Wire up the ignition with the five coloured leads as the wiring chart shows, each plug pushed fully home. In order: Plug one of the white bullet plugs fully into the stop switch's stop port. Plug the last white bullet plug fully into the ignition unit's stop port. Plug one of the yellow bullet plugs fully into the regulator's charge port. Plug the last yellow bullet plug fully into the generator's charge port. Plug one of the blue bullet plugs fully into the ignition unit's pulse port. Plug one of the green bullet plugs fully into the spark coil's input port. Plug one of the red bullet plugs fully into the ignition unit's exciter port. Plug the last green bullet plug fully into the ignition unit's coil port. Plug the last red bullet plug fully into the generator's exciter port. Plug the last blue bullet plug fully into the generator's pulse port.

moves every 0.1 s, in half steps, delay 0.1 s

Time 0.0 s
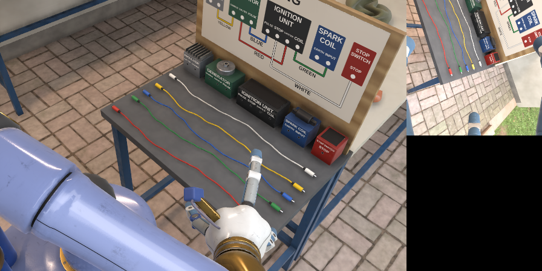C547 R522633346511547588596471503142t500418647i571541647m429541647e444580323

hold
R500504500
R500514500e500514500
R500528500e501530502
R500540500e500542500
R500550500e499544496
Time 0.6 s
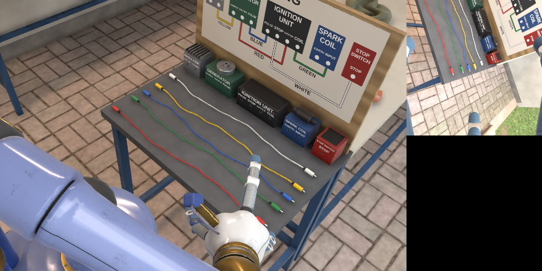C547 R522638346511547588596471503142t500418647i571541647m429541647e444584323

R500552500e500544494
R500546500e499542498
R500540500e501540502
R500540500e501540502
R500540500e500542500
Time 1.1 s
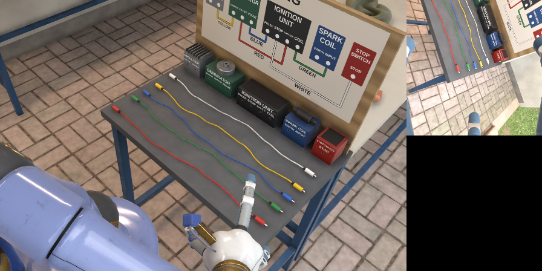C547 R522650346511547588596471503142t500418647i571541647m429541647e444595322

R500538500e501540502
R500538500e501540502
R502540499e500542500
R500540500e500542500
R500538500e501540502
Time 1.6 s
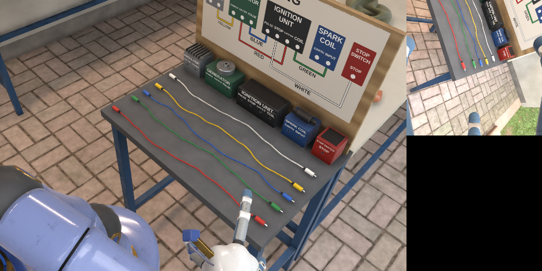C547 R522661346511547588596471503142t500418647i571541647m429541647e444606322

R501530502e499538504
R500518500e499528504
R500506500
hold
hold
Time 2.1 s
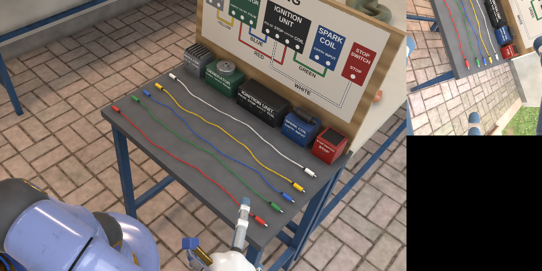C547 R522667346511547587596471503142t500418647i571541647m429541647e444614323

hold
hold
Re509492512
Re516488523
hold
hold
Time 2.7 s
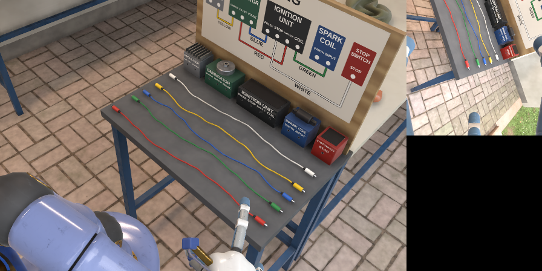C547 R522667346511547588596471503142t500418647i571541647m429541647e446613326

hold
B502503496
B507512485
B515525468
B523536453
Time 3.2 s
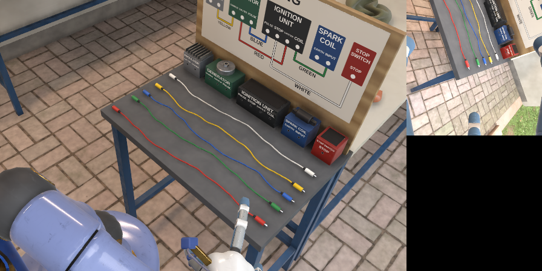C547 R520667347514547587596471500142t500418647i571541647m429541647e442613331

B528543443
B529544441
B528543443
B523536453
B515525468
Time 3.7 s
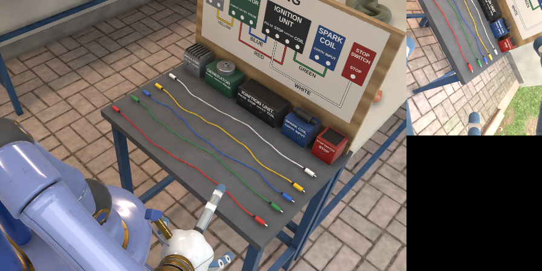C547 R508667355530547583594471483142t500418647i571541647m429541647e430613352

B506511485
hold
hold
hold
hold
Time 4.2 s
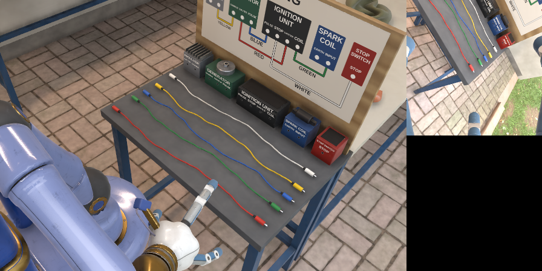C547 R505667357535547581593471477142t500418647i571541647m429541647e426613359

hold
hold
hold
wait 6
R502502501499500502500
R506506507494500508500e504496507
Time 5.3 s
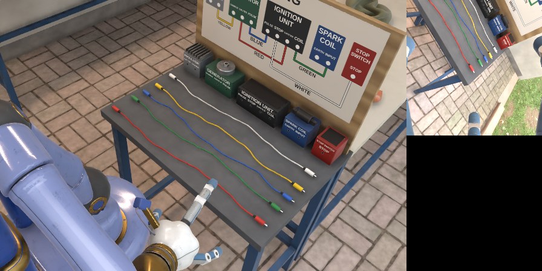C547 R505667357535547581593471477142t500418647i571541647m429541647e426613359

R512510513486500518500e508494514
R519516518478502526500e514492521
R526522522469504531500e520488528
R531526523462506535500e523486533
R539526523453510535500e528486538
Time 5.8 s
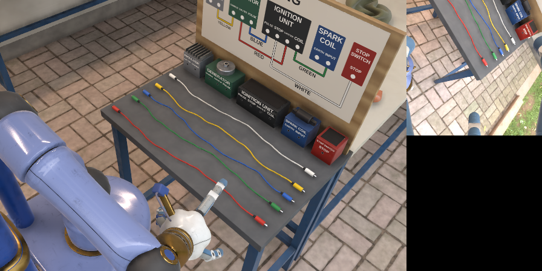C547 R510672361524569569597487479142t500418647i571541647m429541647e431610365

R549526522446514533500e534488543
R558526524443518527500e537488546
R569522527440520518500e539490546
R579514535440520507500e541492545
R586510546443518496500e540496543
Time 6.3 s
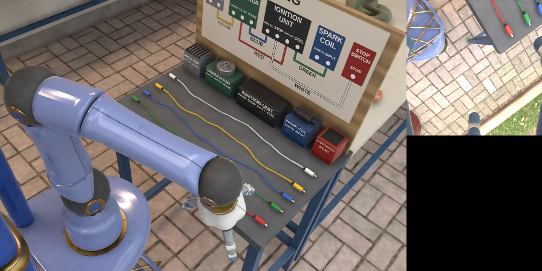C547 R522679366510595528595498470142t500418647i571541647m429541647e440607376

R594508558451514486500e540498541
R594506575459510478500
R591504588468506471500
R583504596477500469500
R569504600488498470500
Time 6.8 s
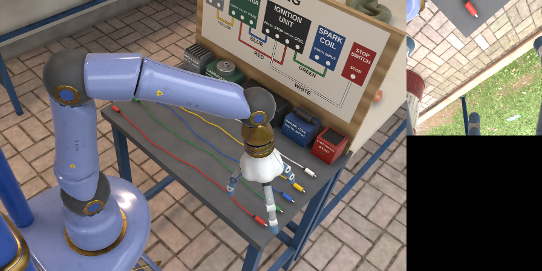C547 R549682385527595482588469464142t500418647i571541647m429541647e453607389

R556504597495496474500e525506516
R543504586498494478500e521504509
R532504568502494483500e514504507
R517502551503496489500e508502506
R508500525502498493500
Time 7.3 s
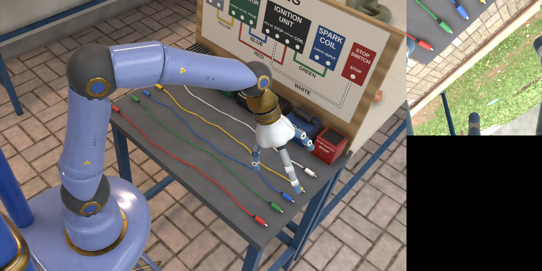C547 R561683408544587481582452468142t500418647i571541647m429541647e459609393

R502500508
hold
hold
hold
hold
hold
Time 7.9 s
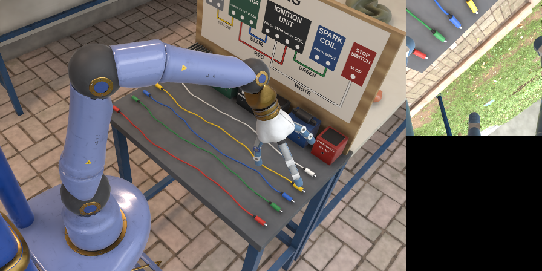C547 R562683410546587481581450468142t500418647i571541647m429541647e459609393

R501500498
hold
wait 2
R512514513t500504500i496498500m504498500
R525528525t500510500i491495500m509495500
R533538533t500512500i490494500m510494500
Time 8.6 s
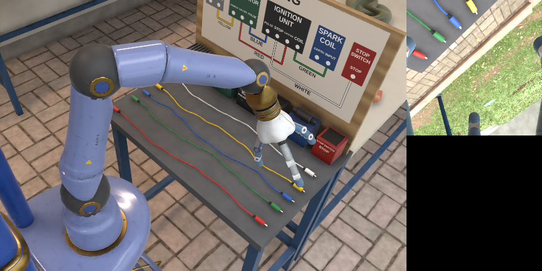C547 R563684410546587481581450468142t500419647i570540647m430540647e460609394

R532540535t500510500i491495500m509495500
R535542538t500507500i491495500m509495500
R537542538501498498500t500505500i491495500m509495500
R537542538t500505500i491495500m509495500
R537540538t500506500i491495500m509494500
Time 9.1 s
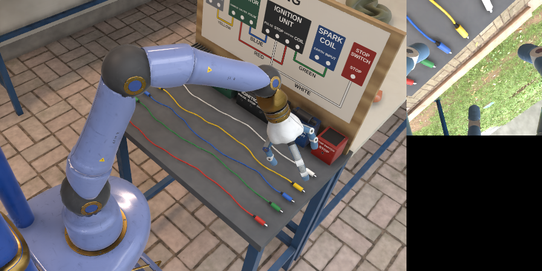C547 R572695420546587481581450468111t500435647i554531647m446531647e473614400

R537538538t500507500i491494500m509494500
R537538538t500508500i490494500m510494500
R537534538t500508500i490494497m510495497
R539532539t500508499i490494492m510494492
R534528537t500508500i490494489m510494489
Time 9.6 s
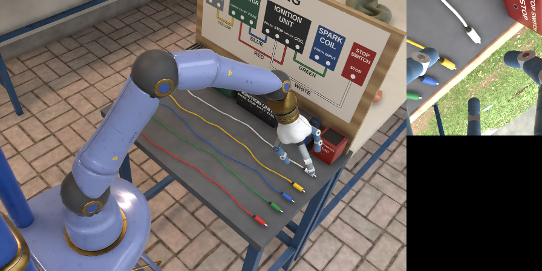C547 R583707432546587482581450468077t500447647i538522645m462522645e487623410

R528520530t500509498i490494489m510494489
R517510518t500511493i490495493m510495493
Rt500512489i491495497m509495497
Rt500512489
Rt500511493i496497500m504497500
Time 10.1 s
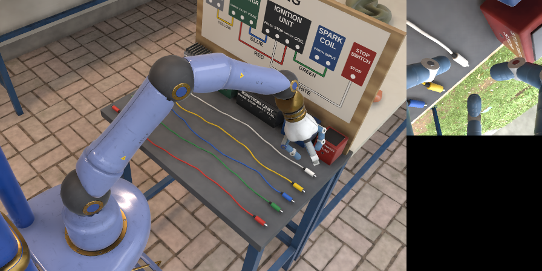C547 R588711437547587482581450468042t500464638i522513633m478513633e491627413

Rt500508497
Rt500506499
Rt500504500
Rt500497501i498499499m502499499
Rt500503500i499500500m501500500
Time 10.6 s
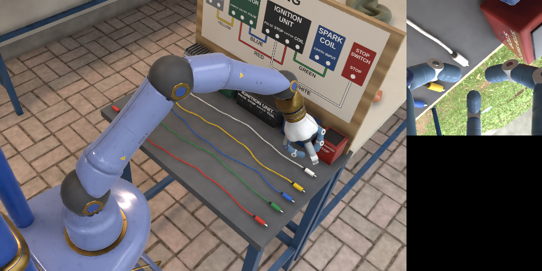C547 R588711437547587482581450468030t500475633i520511633m480511633e490627413

hold
Rt500504499
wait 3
Rt500501502
Rt500507508
Rt500513501
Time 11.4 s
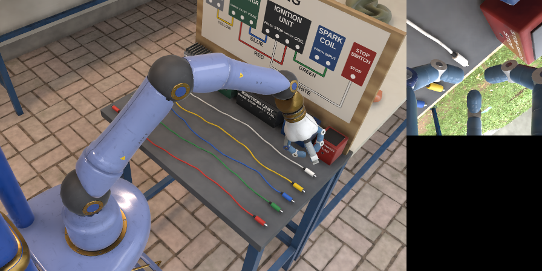C547 R588710437547587482581450468027t500478633i519511633m481511633e490627413

Rt500521490
Rt500521489
Rt500519487
Rt500517485
Rt500516484
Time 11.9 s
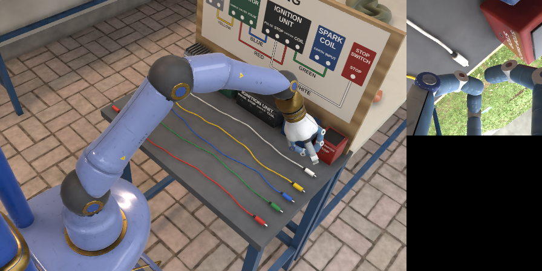C547 R588710437547587482581450468017t500506626i519511633m481511633e490627413

Rt500514483
Rt500511486
Rt500507491
hold
R499504498
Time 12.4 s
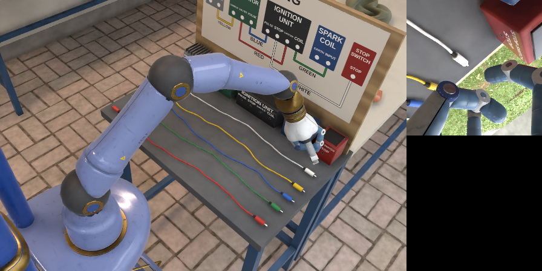C547 R588710437547587482581450468031t500527602i519511633m481511633e490627413

R498522494
R498544492500502500500t500500501
R497558490
R496560491e516514504
R497548495t500500501
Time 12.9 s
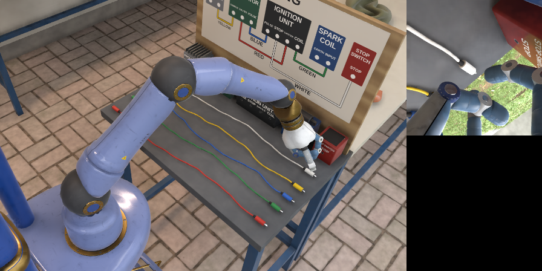C547 R587720435547587482580450468032t500528602i519511633m481511633e493630414

R499534498
R500516500
hold
hold
hold
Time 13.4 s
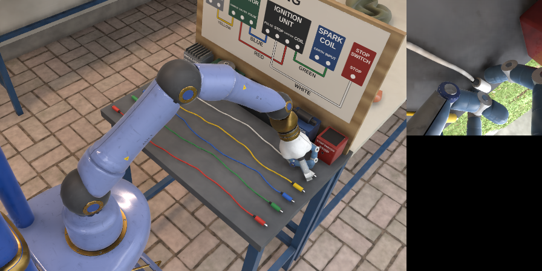C547 R587726435547586482580450468032t500528603i519511633m481511633e494631415

Ri493496502m507496502
hold
R500500500i490494497m510494497
Ri489493493m511493493
Ri492495494m508494494
hold
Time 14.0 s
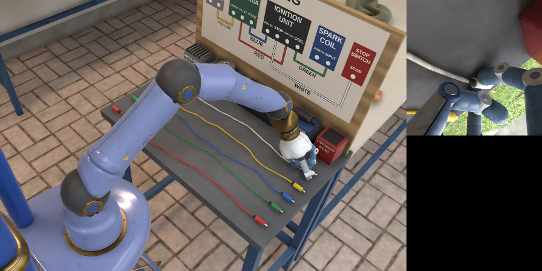C547 R587726434547586482580450468021t500528603i512505633m487507634e494631415

Rt500500499i493499496m508496495
hold
hold
R495496497501498502500t500500501
R493488496501492502500
R495486495500480500500
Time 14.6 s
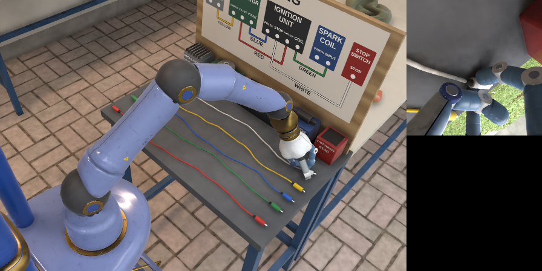C547 R586725434547587483581450470020t500528603i512504632m487505633e493630414

R497490497500470500500
R497492495500466500500
R497492495500466500500
R497492497500464500500
R497494497501464502500
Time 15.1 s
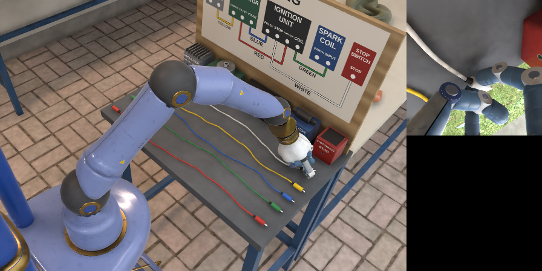C547 R586723433550587496586450493020t500528603i512504632m488503633e492626407

R498494494501464502500
R498494494500464500500
R498494494500464500500
R497494497501464502500
R499492496501464502500
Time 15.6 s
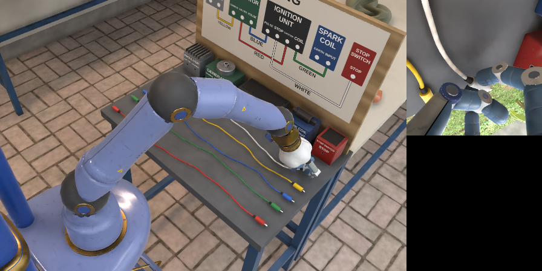C547 R585721433547587514583451525020t500528603i511504632m488503633e493624392

R499492496500464500500
R497494497500464500500
R498494499502464501500
R501496502502464501500
R501498504500466500500
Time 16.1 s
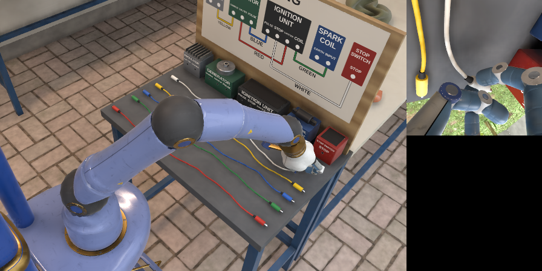C547 R584719433541587527572451548020t500528603i511505632m488503633e495626381

R502502506500468500500
R504506509500474500500
R510512516500484500500e527528483
R512518522e525524500
R510514516e514514507
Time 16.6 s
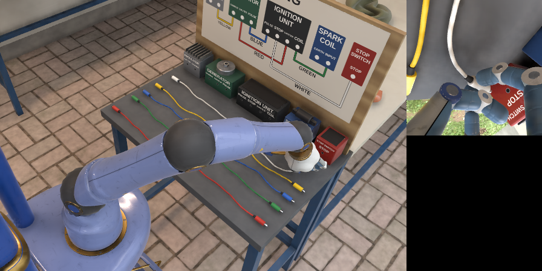C547 R585721436534587536560451563019t500528603i511505632m488503633e501632373

Re505504505
R500498500502500499500
hold
hold
hold
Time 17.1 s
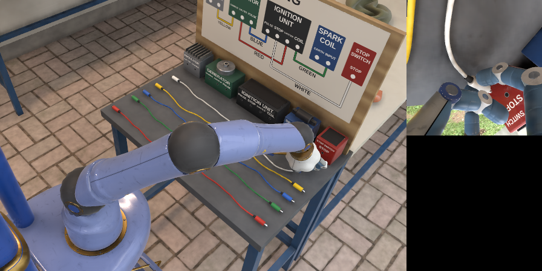C547 R586722437534587536560450563020t500528603i511505632m488503633e503634373

hold
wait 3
R509496504497492503500
R519494508493484506500
R526494512494482508500
R524494514497486505500
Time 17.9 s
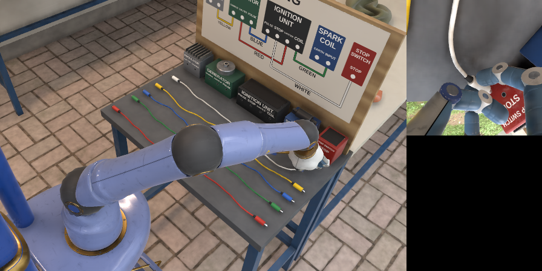C547 R589721439529589536556454569019t500528603i511505632m488503633e507639374

R522496515499490502500
R519498516
R513500511
R508500508
R505498505
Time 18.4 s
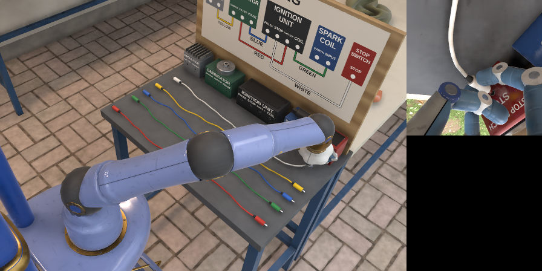C547 R593721442525590537553456572019t500528603i511505632m488503633e511643376

R503498505
R502498501505500495500
R504496499510500491500
R503492497512500489500
R504492499510498489500
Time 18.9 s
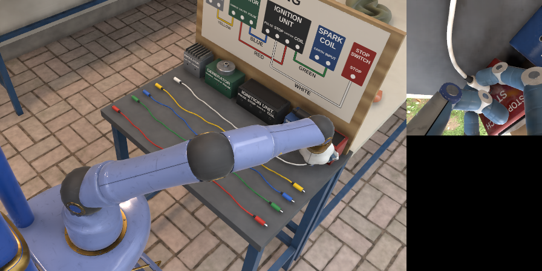C547 R594720443528587540552451571019t500528603i512504632m488502632e511643375

R504494499507498494500
hold
hold
R501500502
hold
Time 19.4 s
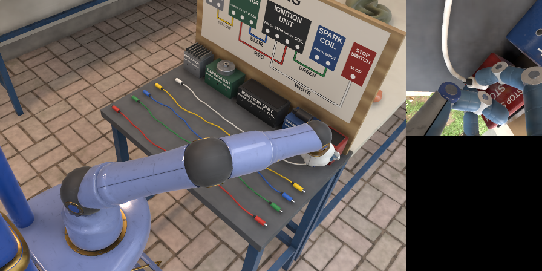C547 R595719443531584544549446568019t500528603i512504632m488501632e510643372

R503500503
R505500505
R505500505
R506498507
R505498505
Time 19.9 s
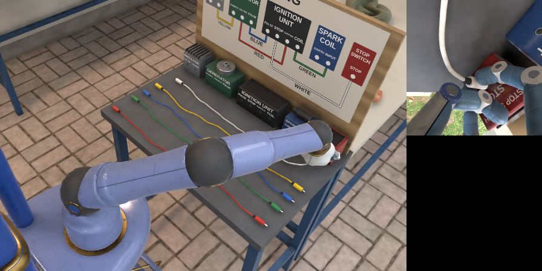C547 R596719443531584544549446568019t500528603i512503632m488500632e511643372

hold
R500500500
R497500497
hold
hold
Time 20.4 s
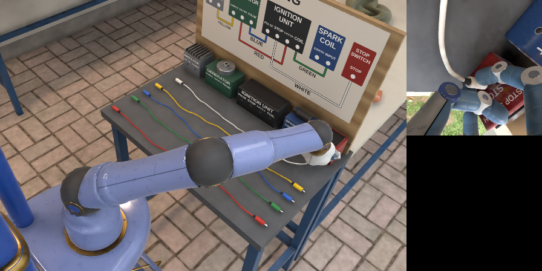C547 R596719443531584544549446568019t500528603i512504632m488500632e511643373

hold
Rt500500497i510506503m489507504
Ri513510507m488512508
Ri513511507m489513507
Ri498501504m502503504
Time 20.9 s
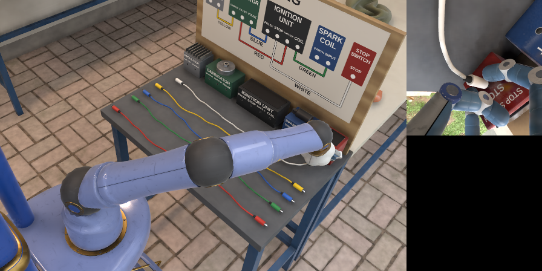C547 R596719443531584544549446568033t500528600i521511637m480508637e510643372

Ri494496502m509499501
Rt500500501i494495502m509500502
Rt500500502i498498503m509499502
Rt500500502i500500503m507497501
Rm502497502
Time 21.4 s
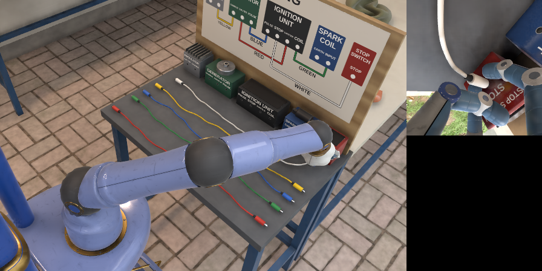C547 R596719443532584544549446568025t500528602i518510643m489507641e510643372

Rm494499504
Rm487502505
Rm485505504
R498498499500502500500i499500501m496503501
R489496490500508500500i499500502m503505500
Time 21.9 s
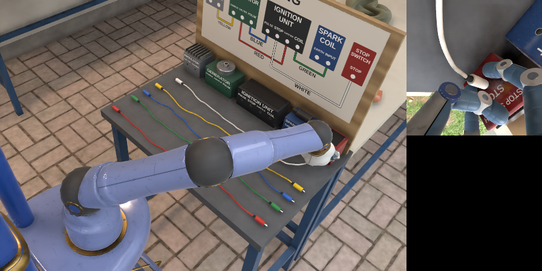C547 R596719443532584544549446568033t500528602i518510644m477508646e510643372

R479496483500514500500m509505498
R474492480500518500500m506501499
R476490486500518500500i499500501m502498500
R483494492500512500500m500498501
hold
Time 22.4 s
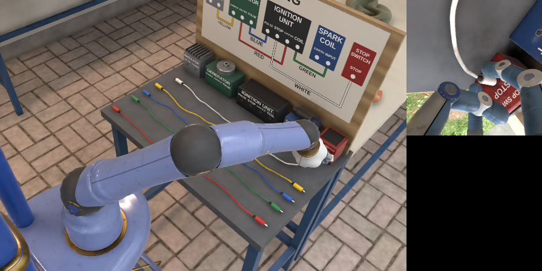C547 R590718439538584540558445561029t500528602i517510646m484510646e503634373

Rm500499501
hold
hold
hold
Ri492495500m509495499
hold
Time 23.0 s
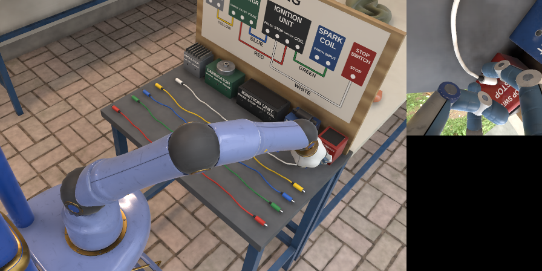C547 R590718439538584539558446561028t500528602i516510646m484509647e503634373

Ri491495499m510494498
Ri492495498m507496498
Ri490494496m510494496
Ri487493493m513493494
Rt500500498i485493491m515494492
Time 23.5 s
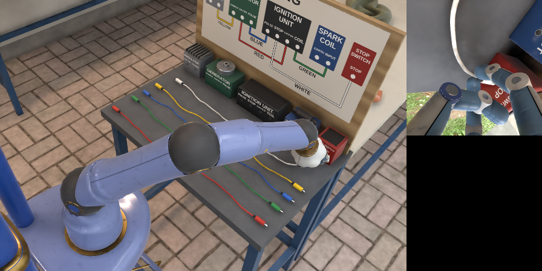C547 R590718439538584540558445561016t500528602i509504647m491504647e503634373

Ri483494490m517494490
Ri483495490m517496490
Ri482497490m518497490
hold
hold
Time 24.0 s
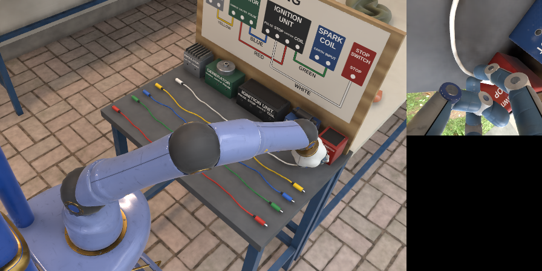C547 R590718439538584540558445561015t500528600i509503647m492503647e503634373

R503498497
R509496496
R511496501
R510498508
R511498510
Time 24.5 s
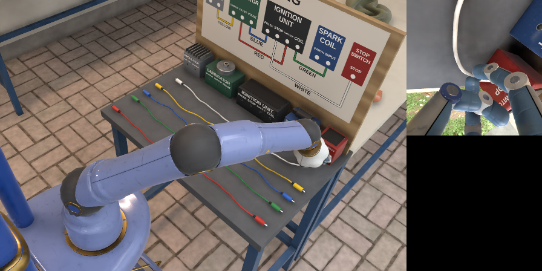C547 R592717439537584539558446561014t500528600i509500646m492500645e504635373

R511500510t500499499i491503497m507503497
R511500512i487507495m510507496
R512498513i485506494m512508495
R512498513t500500501i484506494m513507495
R512500513t500501501i483505493m515506495
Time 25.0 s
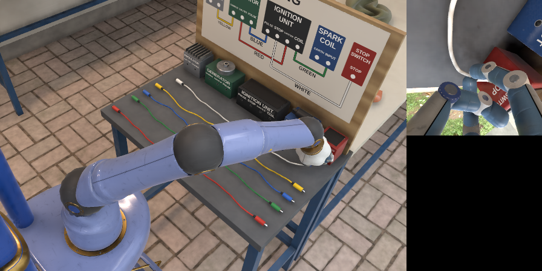C547 R594717440537584539558446561014t500527599i508498644m491498644e506636374

Rt500501501i482504493m517505495
R506500509
R501500504
R498500499
R493502496
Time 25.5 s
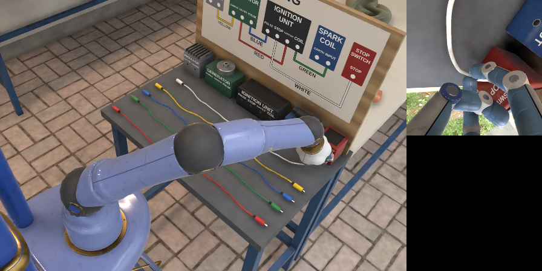C547 R594717441537584539558446561014t500528601i508498645m492499645e506636375

R490502492
hold
hold
hold
Ri507504500m493504500
Rt500500501
